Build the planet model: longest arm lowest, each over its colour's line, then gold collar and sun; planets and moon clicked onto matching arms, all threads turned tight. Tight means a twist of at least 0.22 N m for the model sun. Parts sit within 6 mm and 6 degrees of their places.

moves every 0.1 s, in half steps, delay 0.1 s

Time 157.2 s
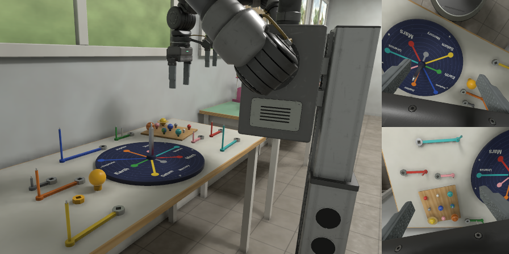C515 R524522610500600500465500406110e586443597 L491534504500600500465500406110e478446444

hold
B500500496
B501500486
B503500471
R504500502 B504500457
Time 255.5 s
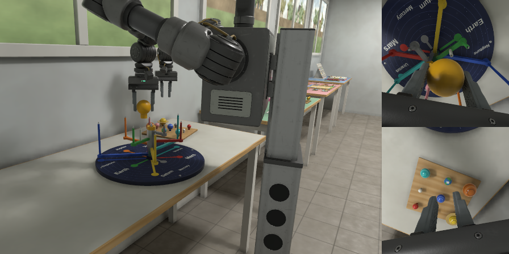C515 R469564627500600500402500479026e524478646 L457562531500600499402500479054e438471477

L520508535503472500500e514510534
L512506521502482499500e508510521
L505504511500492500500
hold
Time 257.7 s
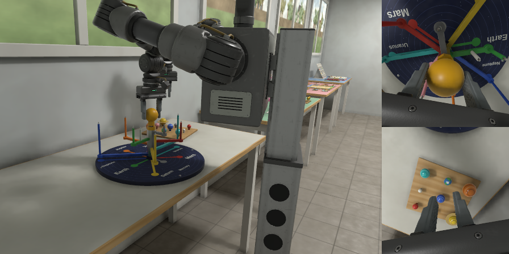C515 R469564627500600500402500479026e524478646 L462572540500600500417500444054e440481487

L500502500500620500500
L500502500500624500500
L500502500500622500500e514472502
L500502500500622500500
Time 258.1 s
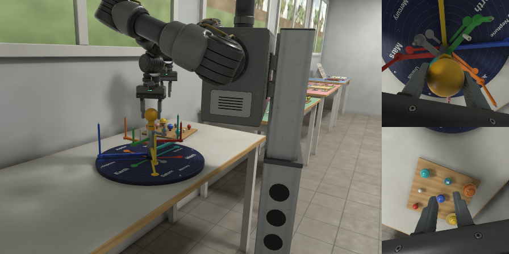C515 R469564627500600500402500479026e524478646 L462572540500600500402500520054e442477488

L502502499500622500500
L502502499500622500500
L502502499500622500500e516476506
L500502500500620500500
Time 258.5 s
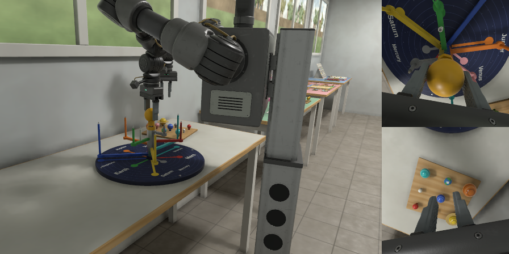C515 R469564627500600500402500479026e524478646 L462572540500600500449500586054e445472488

L500502500500620500500
L500502500500622500500e520476508
L500502500500624500500
L502502499500622500500
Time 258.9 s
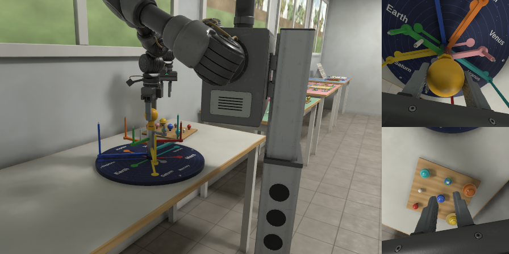C515 R469564627500600500402500479026e524478646 L462572540500600500529500596054e448467489

L502502499500620500500e508492504
L502502499500622500500
L500502500500622500500e501500502
L500502500500624500500e501500502
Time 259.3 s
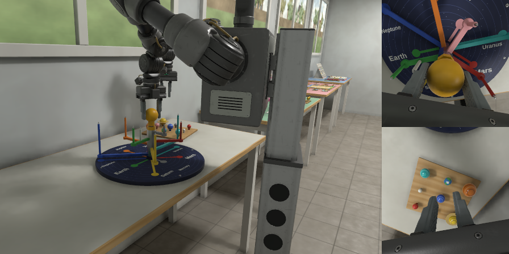C515 R469564627500600500402500479026e524478646 L462572540500600500590500543054e451464490

L500502500500622500500e494506499
L500502500500622500500e497502500
L500502500500620500500
L500502500500622500500e499502498
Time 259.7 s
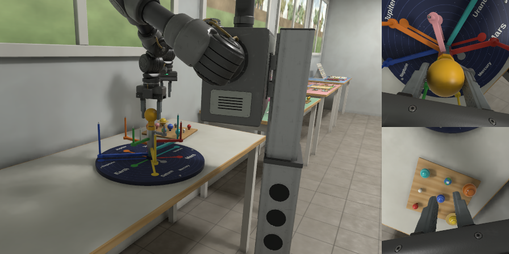C515 R469564627500600500402500479026e524478646 L462572540500600500593500462054e451465490

L500502500500622500500
L500502500500622500500e494506499
L500502500500622500500
L500502500500620500500
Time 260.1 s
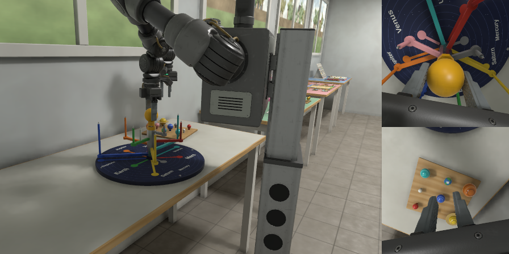C515 R469564627500600500402500479026e524478646 L462572540500600500535500406054e451464491

L500502500500622500500
L500502500500612500500
L500502500500576500500
L500502500500534500500
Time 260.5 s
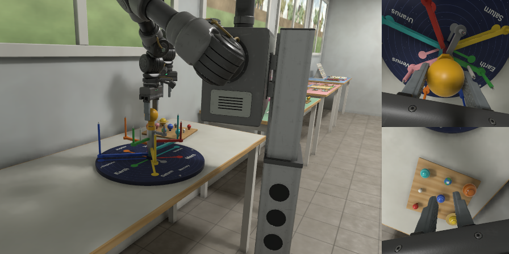C515 R469564627500600500402500479026e524478646 L462572540500600500458500409054e454461492

hold
hold
hold
L500502500500498500511
hold
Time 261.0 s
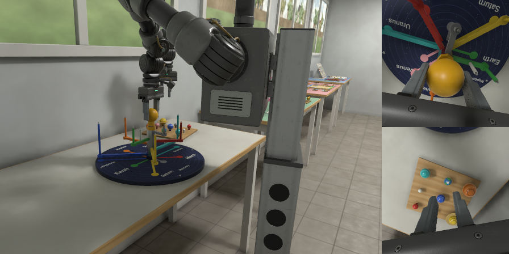C515 R469564627500600500402500479026e524478646 L462572540500600500451500413054e455461492

hold
hold
L502498499500474500500
L502498499500432500500
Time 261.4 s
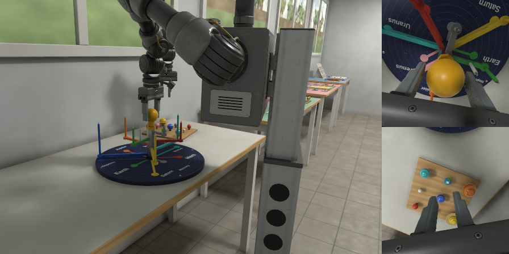C515 R469564627500600500402500479026e524478646 L462572540500600500453500412065e454461492

L500500500500396500500
L497502500500382500500
L499500498500380500500
L500500500500380500500e481520491
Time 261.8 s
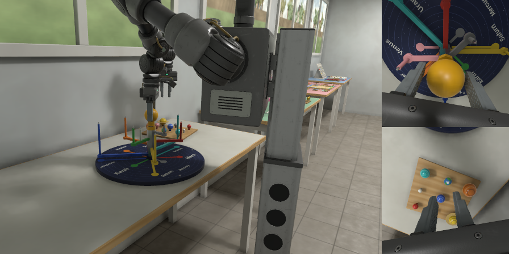C515 R469564627500600500402500479026e524478646 L462572540500600500509500400065e451464491

L500500500500380500500
L500500500500380500500
L500500500500378500500
L500500500500380500500
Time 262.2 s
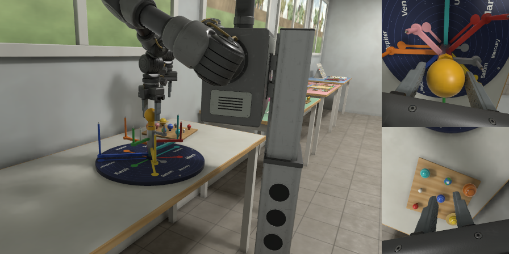C515 R469564627500600500402500479026e524478646 L462572540500600500579500439065e447469489

L500500500501380502500e488520496
L502500499500380500500
L502500499500378500500
L500500500500380500500
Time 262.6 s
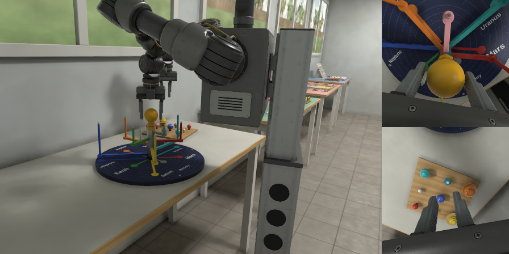C515 R469564627500600500402500479026e524478646 L462572540500600500599500516065e444474488

L500500500500380500500
L499500498500380500500e490522500
L500500500500380500500
L500500500500380500500
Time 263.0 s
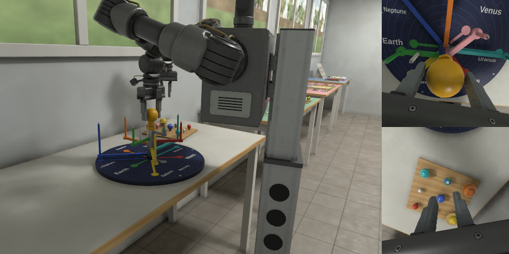C515 R469564627500600500402500479026e524478646 L462572540500600500555500583065e441479487

L502500499500380500500e500502500
L500500500500380500500
L500498500500380500500e501500502
L502500499499382498500e503492500
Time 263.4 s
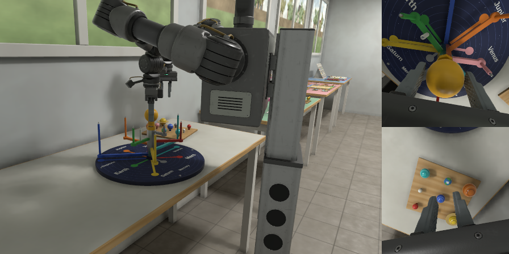C515 R469564627500600500402500479026e524478646 L462572540500600501476499597065e440481487

L499500498499380498500
L500500500500382500500e497508500
L500500500500378500500e500500500
L500500500500380500500
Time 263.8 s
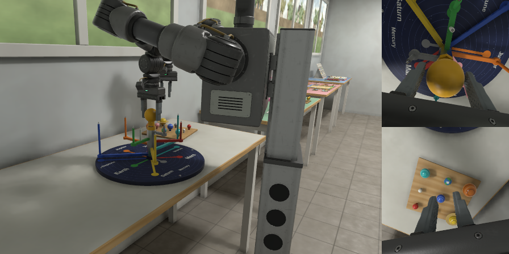C515 R469564627500600500402500479026e524478646 L462572540500600500413500549065e440481487

L500500500500380500500e497506500
L502500499500380500500e499500498
L499500498500404500500
L499498498500448500500e503494500
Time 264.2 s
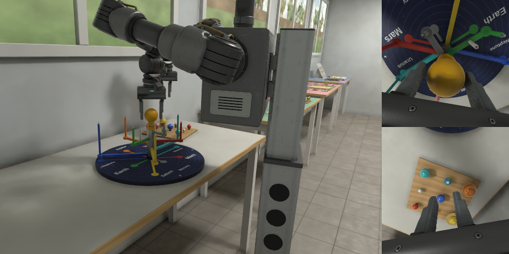C515 R469564627500600500402500479026e524478646 L462572540500600500405500469065e440482487

hold
hold
L502500499500502500476
hold
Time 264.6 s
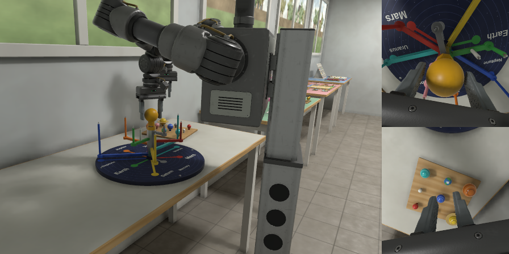C515 R469564627500600500402500479026e524478646 L462572540500600500414500448065e440481487

hold
L500500500
L500500500500524500500
L500500500500564500500
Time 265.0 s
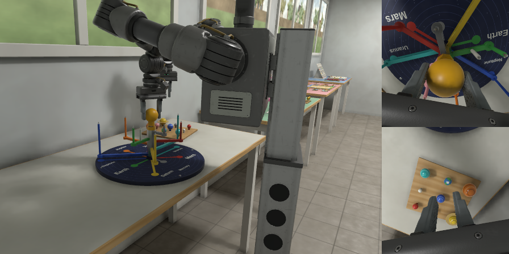C515 R469564627500600500402500479026e524478646 L462572540500600500414500449054e440481487

L500500500500600500500
L500500500500614500500e511474502
L500500500500614500500
L500500500500616500500
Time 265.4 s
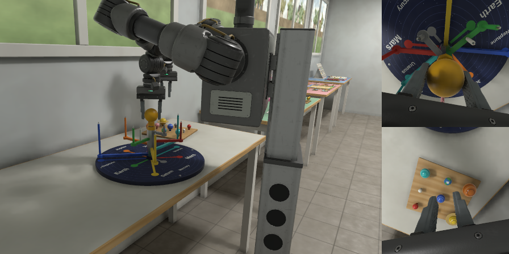C515 R469564627500600500402500479026e524478646 L462572540500600500400500503054e442478487

L500500500500614500500e513478505
L500500500500614500500
L500500500500614500500
L500500500500614500500e517476507
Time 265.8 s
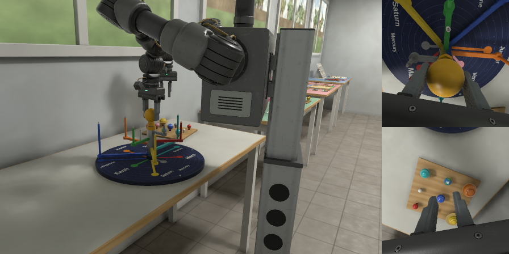C515 R469564627500600500402500479026e524478646 L462572540500600500432500573054e444473488

L500500500500616500500
L500500500500616500500
L500500500500616500500e520476508
L500500500500616500500
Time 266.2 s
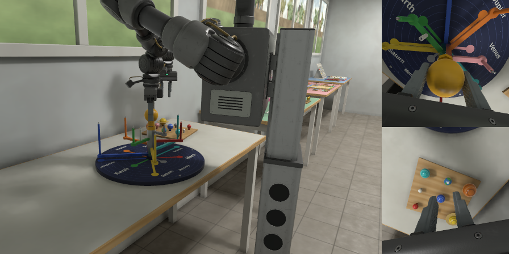C515 R469564627500600500402500479026e524478646 L462572540500600500503500600054e447469489

L500500500501616502500
L500500500501616502500e510490503
L500500500501616502500
L500500500500616500500e501500502
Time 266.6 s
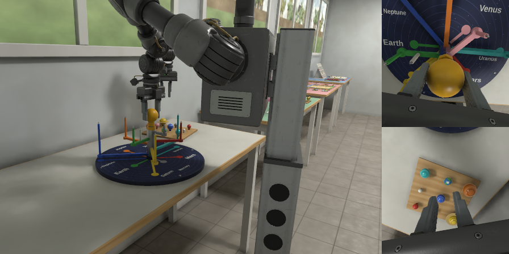C515 R469564627500600500402500479026e524478646 L462572540500600500573500569054e450465490

L500500500500616500500e498502501
L500500500500616500500
L500500500500616500500e500502500
L500500500500616500500
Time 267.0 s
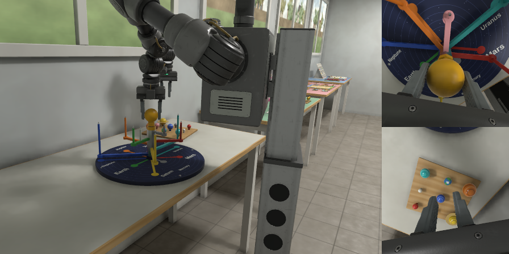C515 R469564627500600500402500479026e524478646 L462572540500600500600500497054e451464491

L500500500500614500500e496504498
L500500500500616500500
L500500500500614500500e497502500
L500500500500614500500e496502498
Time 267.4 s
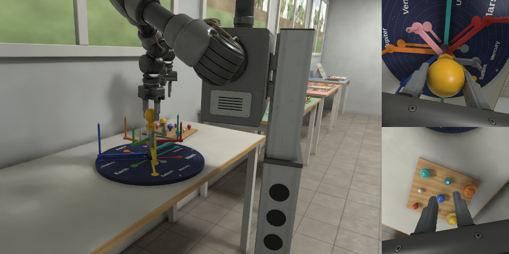C515 R469564627500600500402500479026e524478646 L462572540500600500568500427054e451465491

L500500500500616500500
L500500500500616500500
L500500500500614500500
L500500500500616500500
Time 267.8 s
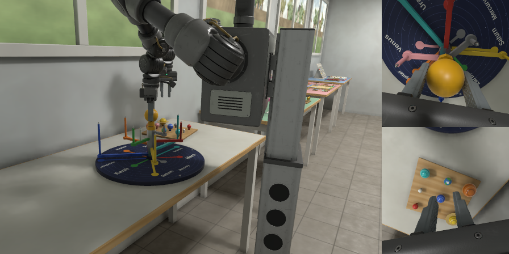C515 R469564627500600500402500479026e524478646 L462573540500600500497500400054e452464491

L500500500500590500500
L500500500500550500500
hold
hold
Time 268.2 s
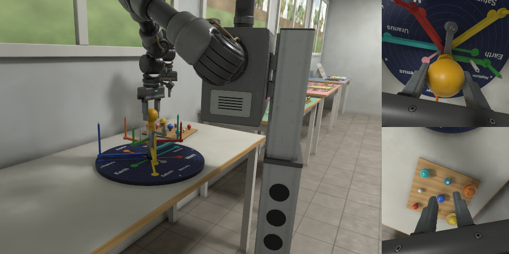C515 R469564627500600500402500479026e524478646 L462573540500600500440500420054e455461492

hold
L500500500500500500511
hold
hold
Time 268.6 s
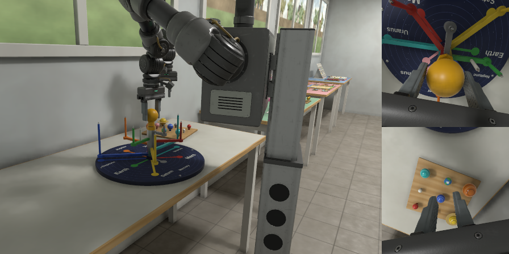C515 R469564627500600500402500479026e524478646 L462573540500600500439500421065e455461492

hold
L500500500500476500500
L500500500500434500500
L500500500500402500500
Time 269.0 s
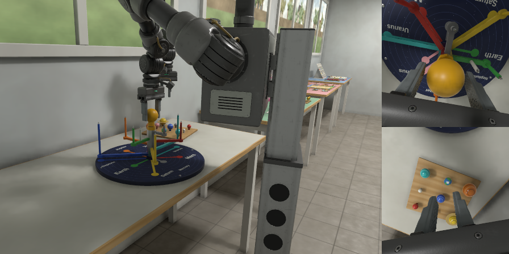C515 R469564627500600500402500479026e524478646 L462573540500600500448500415065e455461492

L500500497500388500500e481516491
L500500497500386500500
L502500499500384500500
L500498500500386500500
